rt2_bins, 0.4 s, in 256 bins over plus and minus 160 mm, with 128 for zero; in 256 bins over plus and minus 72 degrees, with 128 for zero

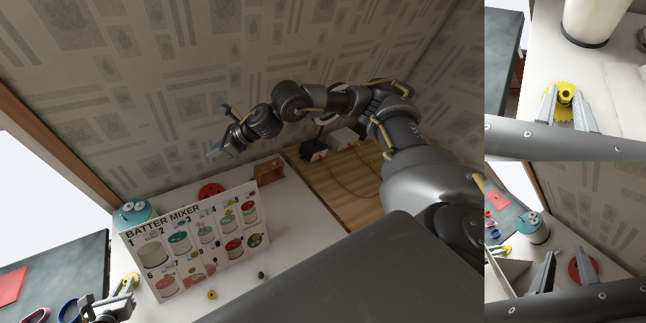R 537 -109 344, 44 63 -64, 82 -57 0, 30. L 368 291 27, 78 -14 -61, -18 -98 0, 23. Base. Camera 122 -32 741, 62 -27 -74, -41 -91 0

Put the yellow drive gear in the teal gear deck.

0 128 128 128 128 128 128 186 130 127 148 128 128 127 255 128 128 128
